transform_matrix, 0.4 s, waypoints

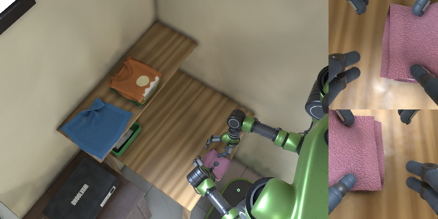R 367 -71 853, 41 53 -74, 88 0 48, 64, tips 0 -44 146, 12 37 147, -12 37 147. L 367 24 853, 41 -53 -74, -88 0 -48, 64, tips 0 44 146, 12 -37 147, -12 -37 147. Base. Camera 188 499 2493, 29 -34 -90, -81 -58 -4
right matrix: -0.260 0.876 0.407 0.367 0.847 0.005 0.531 -0.071 0.463 0.483 -0.743 0.853; gripper: 0.064; thumb: 0.000 -0.044 0.146; index: 0.012 0.037 0.147; middle: -0.012 0.037 0.147
left matrix: -0.252 -0.876 0.412 0.367 -0.851 -0.002 -0.526 0.024 0.461 -0.483 -0.744 0.853; gripper: 0.064; thumb: 0.000 0.044 0.146; index: 0.012 -0.037 0.147; middle: -0.012 -0.037 0.147
base: 0.000 0.000 0.000

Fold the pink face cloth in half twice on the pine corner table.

right matrix: -0.290 0.842 0.455 0.349 0.844 0.001 0.536 -0.072 0.451 0.540 -0.711 0.874; gripper: 0.062; thumb: 0.000 -0.040 0.146; index: 0.012 0.038 0.147; middle: -0.012 0.038 0.147
left matrix: -0.281 -0.843 0.458 0.349 -0.848 -0.005 -0.529 0.024 0.449 -0.537 -0.714 0.874; gripper: 0.062; thumb: 0.000 0.040 0.145; index: 0.012 -0.038 0.147; middle: -0.012 -0.038 0.147
